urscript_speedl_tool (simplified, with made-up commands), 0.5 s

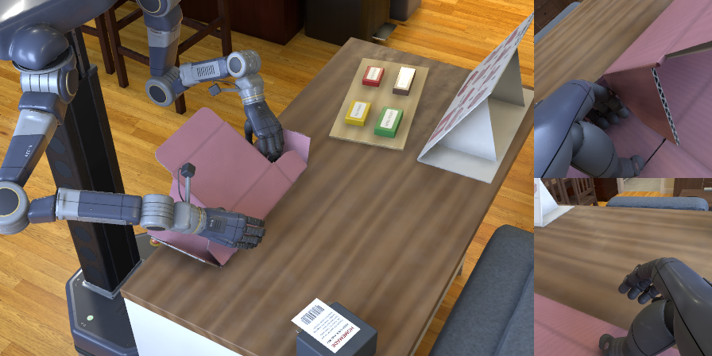R -103 1266 1227, 32 72 62, 91 -5 -41, 57, tips 18 13 124, 21 84 125, 4 84 125, -12 85 122, -28 87 109. L -80 1301 1499, -13 98 -13, -56 3 83, 49, tips 15 -15 125, 21 -79 125, 4 -79 125, -12 -80 122, -28 -82 109. Base. Camera 1320, -3 68 74, 100 4 0

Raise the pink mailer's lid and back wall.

right: speedl(in_tool([-0.064, 0.092, -0.063, 0.34, -0.42, -0.32]), a=5)
right: rq_move(84)
right: set_thumb([-0.004, -0.002, 0.000])
right: set_index([0.000, 0.000, 0.000])
right: set_middle([0.000, 0.000, 0.000])
right: set_ring([0.000, 0.000, 0.000])
right: set_little([0.000, 0.000, 0.000])
left: speedl(in_tool([0.000, 0.000, 0.000, 0.00, 0.00, 0.00]), a=5)
left: rq_move(89)
left: set_thumb([0.000, 0.002, 0.000])
left: set_index([0.000, 0.000, 0.000])
left: set_middle([0.000, 0.000, 0.000])
left: set_ring([0.000, 0.000, 0.000])
left: set_little([0.000, 0.000, 0.000])
set_base([0.000, 0.000, 0.000])
